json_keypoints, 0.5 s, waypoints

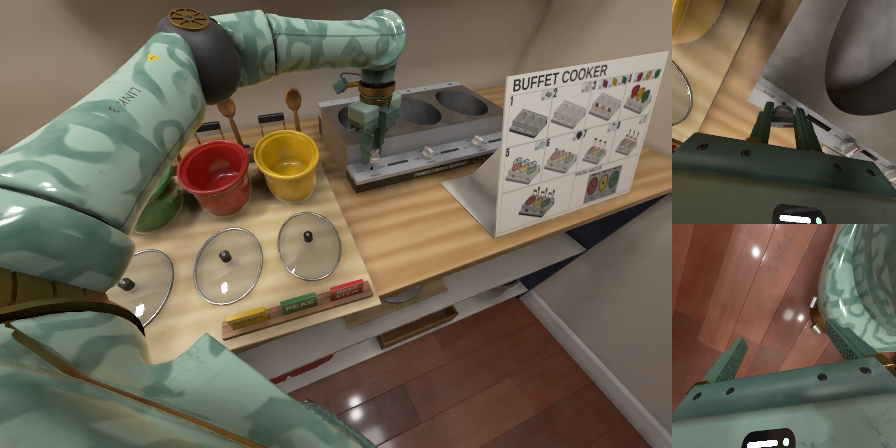R 83 -323 363, -26 0 -97, -1 100 0, 110. L 643 212 938, -2 -5 -100, 95 -32 0, 29. Base. Head 30 50. Camera 178 39 1264, 56 32 -77, 50 -87 0
{"right": {"points": [113.6, -322.9, 478.7, 83.5, -388.0, 362.7, 82.2, -258.0, 362.9]}, "left": {"points": [645.2, 218.1, 1057.8, 666.1, 203.9, 938.0, 620.1, 219.3, 937.9]}, "base": [0.0, 0.0, 0.000], "head": [0.525, 0.873]}

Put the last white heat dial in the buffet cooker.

{"right": {"points": [113.5, -323.0, 478.7, 83.3, -388.1, 362.6, 82.0, -258.1, 362.8]}, "left": {"points": [646.3, 219.6, 1045.9, 653.4, 208.9, 926.2, 634.5, 215.5, 926.1]}, "base": [0.0, 0.2, 0.000]}
